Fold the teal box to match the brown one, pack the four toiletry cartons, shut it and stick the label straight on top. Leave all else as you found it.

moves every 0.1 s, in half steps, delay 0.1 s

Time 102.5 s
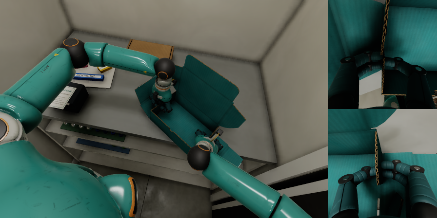C556 R559662324543570557575508434000t500490629i512505629m488505632e579594237 L508657359500600500569500428000t500510629i512495630m488495630e434596367

hold
R503514501503500497500 L501500502
Ri500485488m500487492
hold
hold
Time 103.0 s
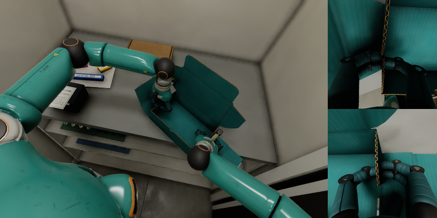C556 R559662324543570557575508434000t500490629i512505629m488505632e579594237 L508657359500600500569500428000t500510629i512495630m488495630e434596367

hold
L502508499t500491495i500509494m500508496
R502514499502500499500 L501512497t500499500i500501500m500501500
R502514499500500500500 L501512497t500502500i500499500m500499500
R502512499502500499500 Lt500503500i500497500m500497500
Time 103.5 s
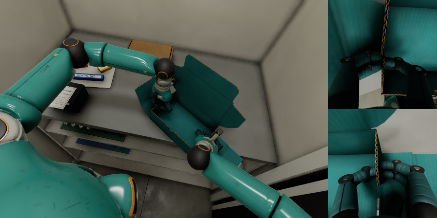C556 R559662324543571557575508434000t500490629i512505629m488506632e579594237 L508657359500600500570500428000t500510629i512495631m488495630e434596367

R502512499 Lt500504500i500496499m500496500
L501494497t500507500i500491500m500491500
L502454499t500514501i500483500m500483500
Ri500485489m500486491 L501414504501500497500t500519501i500481500m500481500
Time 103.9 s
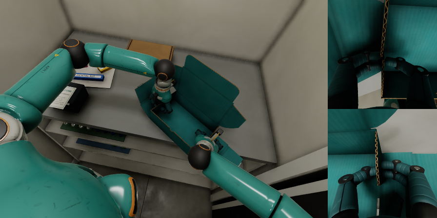C556 R559662324542571556575508434000t500490629i512505629m488505632e579594237 L508658358500600500569500428007t500514629i512490630m488490630e434596367

L501398508499500487500t500514502i500484500m500483500
L501398515498502473500t500508501i500490500m500490500
L497406527499504458500
L490422540499506447500
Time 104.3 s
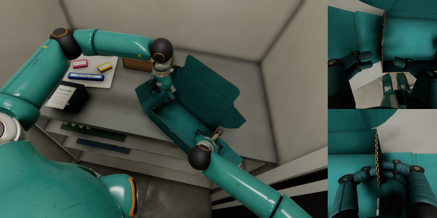C556 R559662324542571557575508434000t500490629i512505629m488505632e579594237 L509634361515599500568490427044t500532631i512470631m488470631e423586369

L470466561500508449500
L453508578500510455500t500500499
L447532585501512459500
L445538585502512461500
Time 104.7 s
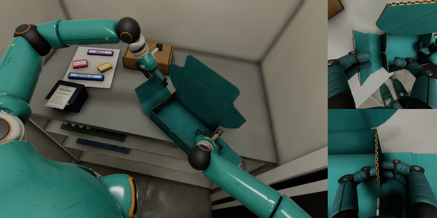C556 R559662324542571557575508434000t500490629i512505629m488505632e580594237 L503627373547588499557469424046t500532630i512469631m488469631e402588369

L447536580501510463500
L452532572502510467500
Ri500486490m500486490 L469522548502506478500
L486512525502502489500
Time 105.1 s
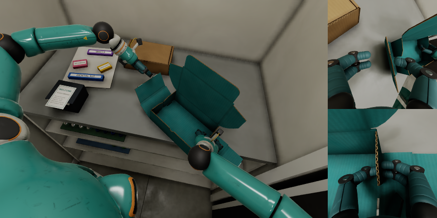C556 R559662324542571557575508434000t500490629i512505629m488505632e580594237 L492634390569572495540457419046t500532629i512469631m488469631e383593363

hold
hold
hold
hold
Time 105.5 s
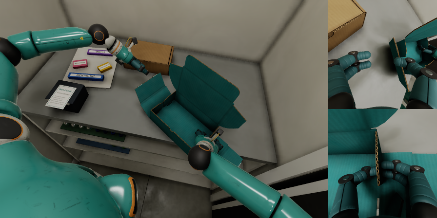C556 R559662324542571557575508434000t500490629i512505629m488505632e580594237 L490635393573569495537456418046t500532629i512469631m488469631e380595362

hold
L502502499
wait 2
L495542504
L493576505
L517560478e510520503
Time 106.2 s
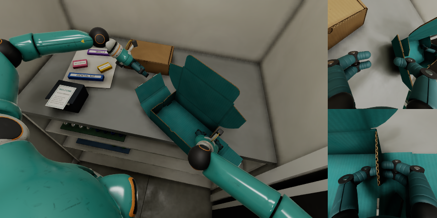C556 R559662324542571557575508434000t500490629i512505629m488505632e579594237 L489644393572569495537456418046t500532629i512469631m488469631e380598362

L547522450e523504510
Ri500486491m500485489 L556506444
L549506449
L546500457
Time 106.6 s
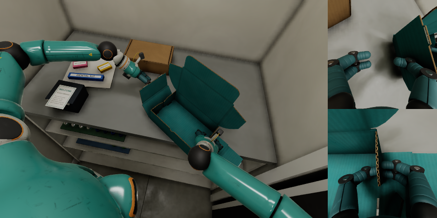C556 R559662324542571557575508434000t500490629i512505629m488505632e580594237 L498647384573569495537456418046t500532629i512469631m488469631e384599364

L546502457
L545504455
L545502455
L544502458
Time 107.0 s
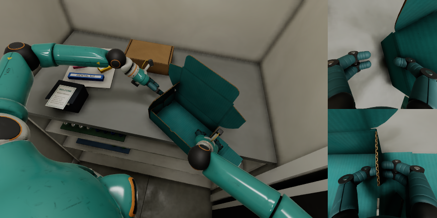C556 R559662324542571557575508434000t500490629i512505629m488505631e580594237 L508647374573569495537456418046t500532629i512469631m488469631e391601366

L543504456
L543518456
L540528459t500505503
L530532472t500509505
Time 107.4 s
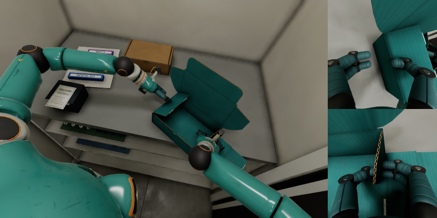C556 R560662324544570556574508433000t500490630i512508629m488505631e580594237 L516648366573568495536455418038t500524624i512469631m488469631e398604367

L517542483t500513508
L512550487t500515509
L508554488500500506500t500516511
L508554486t500517513
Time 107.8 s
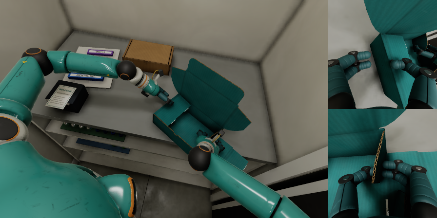C556 R561662324545569557573508433000t500490630i512508630m488505632e580595237 L518650364575566495535454418038t500524619i512469631m488469631e400607367

Lt500517515
Lt500516515
R505502502500500500500t500517487i500483492 L505502502500500500500
Lt500517516
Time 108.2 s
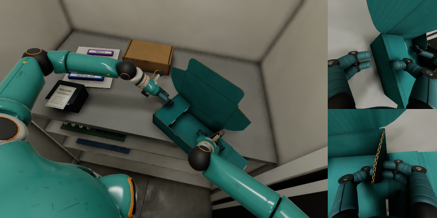C556 R561662324545569556573508432000t500490630i512508629m488505631e580595237 L518650365575566493535453419040t500526620i512469631m488469631e400607367

R501502504 Lt500515512
Lt500509508
Lt500501503
Lt500497500
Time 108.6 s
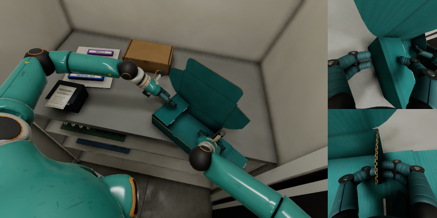C556 R562662323545569556573508432000t500490629i512505630m488505631e580595236 L519650364575566493534453419057t500543635i512469631m488469631e401608367

Lt500494498
Lt500493497
Lt500492496
Lt500493497
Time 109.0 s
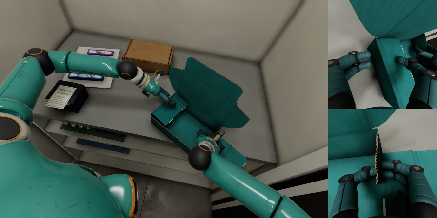C556 R561662324545569556573507432000t500490629i512505630m488505631e580595237 L519650364575566494535453419052t500538634i512469631m488469631e400607367

Lt500494497
Lt500495498
Lt500496498
hold
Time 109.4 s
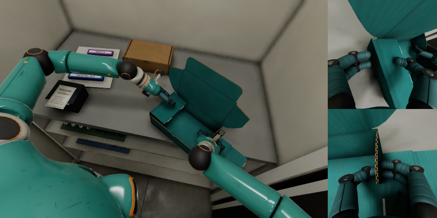C556 R561662324545569556573507432000t500490629i512505630m488505631e580595237 L519650364575566494535453419048t500534631i512469631m488469631e400607367

Lt500496498
Lt500496499
L497506499501498502500
L498506494501496504500
L498504490501496504500
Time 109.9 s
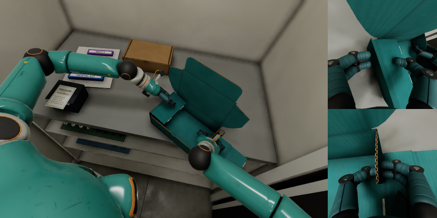C556 R561662324545569556573507432000t500490629i512505630m488505631e580595237 L519650364575566495535453419047t500533630i512469631m488469631e400607367

L499504487501496504500t500497500
L499504487501496504500t500499501
L499504485501496504500
L499504487503496503500
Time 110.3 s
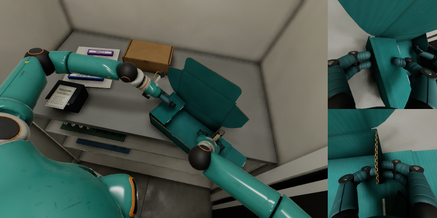C556 R561662324545570556573507432000t500490629i512505630m488505631e580595237 L519650362573568498539455420044t500530629i512469631m488469631e401607367

L503506490503496501500t500501501
L505510492
Rt500516488i500486490 L503514492t500501501
L502516495t500501501
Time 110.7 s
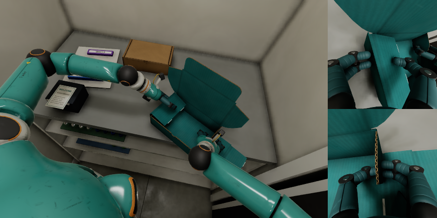C556 R561662324545570556573507432000t500490629i512505630m488505631e580595237 L519650360573569501542456420045t500531630i512469631m488469631e402608367

L501516497t500501501
L499516498
L499518498
L500518500
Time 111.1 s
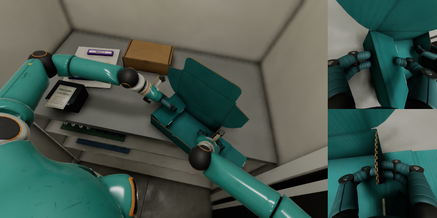C556 R561662324545570556573507432000t500490629i512505630m488505631e580595237 L520652359573568501542456420047t500533631i512469631m488469631e403610367

L500518500
L502514499
L502512499
hold
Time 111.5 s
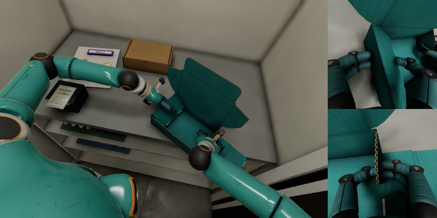C556 R561662324545570556573507432000t500490629i512505630m488505631e580595237 L520656359573569501542456420048t500534631i512469631m488469631e403612367

Lt500498500
hold
hold
Rt500516489
L500504500504496505500t500501500i500505500m500505500
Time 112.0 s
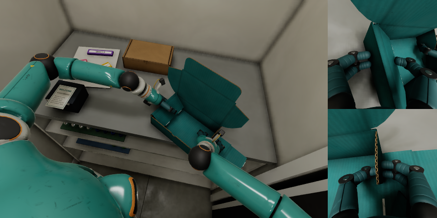C556 R561662324545570556573507432000t500490629i512505630m488505631e580595237 L520656359573569501542456420047t500533631i512469631m488469631e403612367

L499508503513488517500
L500512504520480524500t500500499i500501500m500505500
L502512506524478525500i500498500m500505500
L502512506524478525500t500499499m500505500e563496502
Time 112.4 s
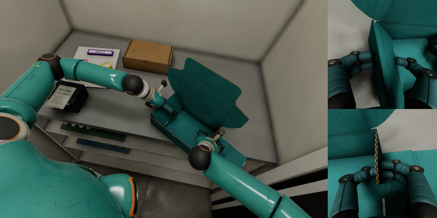C556 R561662324545570556573507432000t500490629i512505630m488505631e580595237 L519658360562577516555471422045t500535631i512472631m488474631e408612367

L500512506525478527500m500505500
L498510507525478527500m500505500
L497510508523478527500m500505500
L497506508519480523500m500505500
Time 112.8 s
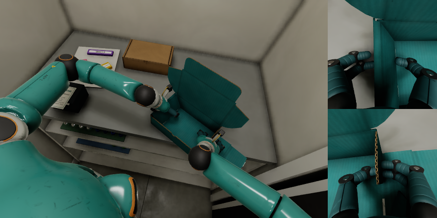C556 R561662324545570556573507432000t500490629i512505630m488505631e580595237 L519660362542582539571497429043t500535630i512470631m488480631e423612367

L496500506511490513500m500505500
L493498505m500505500
L493498505t500499500m500505500
L493498505m500505500
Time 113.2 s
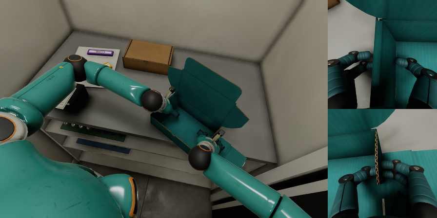C556 R561662324545570556573507432000t500490629i512505630m488505631e580595237 L518660363533582547575508434041t500535631i512470631m488485631e430611366

Rt500515490i500486489 L495496504m500505500
L494496502m500505500
L496496501m500505500
L498496501m500505500
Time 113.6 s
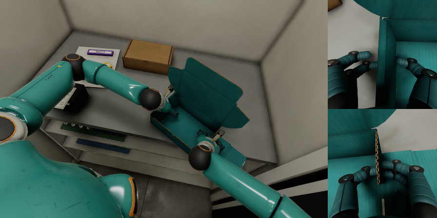C556 R561662324545569556573507433000t500490629i512505630m488505631e580595237 L516660363533582547575508434039t500536631i512470631m488490631e429610366

Lt500492498i500505498m500503497
Lt500484495i500511496m500508494
Lt500478491i500516494m500512490
Lt500481492
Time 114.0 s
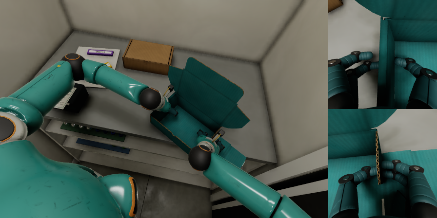C556 R561662324545569556573508433000t500490629i512505630m488505631e580595237 L516659363533582547575508434031t500532630i512476628m488492630e429610367

Lt500482491i500508498m500515491
Lt500482491i500508499m500520491
Lt500485493m500520492
Lt500486494i500507499m500520492
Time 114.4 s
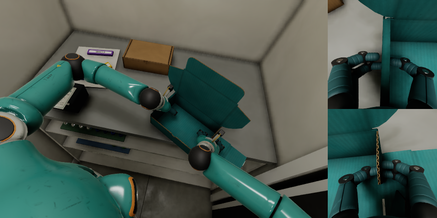C556 R561662324545569556573507432000t500490629i512505630m488505631e580595237 L516659364532582547575508434011t500520627i512488625m488496628e429610367

L503500497t500487494i500506499m500518491
Lt500486493i500506499
Lt500484492i500505500m500518488
L503498497t500484491i500505500m500519487
